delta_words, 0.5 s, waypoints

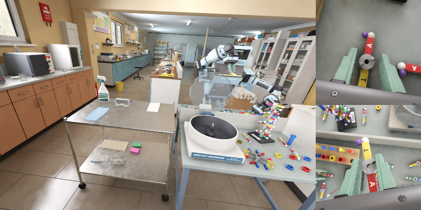R 645 146 1146, 12 86 -49, -97 1 -23, 23. L 989 597 1235, -66 75 10, 15 -1 99, 36. Base. Camera 618, 2 40 92, 100 -6 0

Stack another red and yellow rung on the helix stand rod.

R close 23 L right 1 up 8 tipaway 0 close 36 B500500500
